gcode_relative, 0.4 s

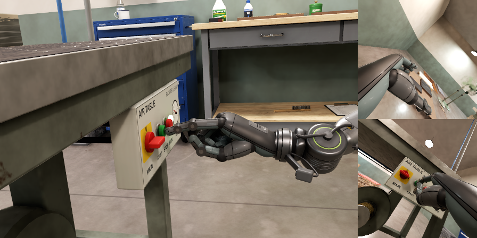R 507 -824 614, 61 -60 -52, 37 -37 85, 0, tips 39 93 113, 34 130 145, 6 48 76, -12 45 70, -26 45 65. L 538 452 759, 99 -8 -8, -9 -99 -8, 114, tips 18 13 147, 25 -124 148, 5 -124 149, -15 -125 145, -33 -123 122. Camera 855 -293 864, -50 -83 -25, -85 53 -6

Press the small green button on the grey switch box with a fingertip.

T1 G91 G1 X-44.0 Y48.7 Z4.9
T1 M100 (index) -0.1 -0.5 0.2
T2 G91 G1 X0.1 Y-0.1 Z0.0
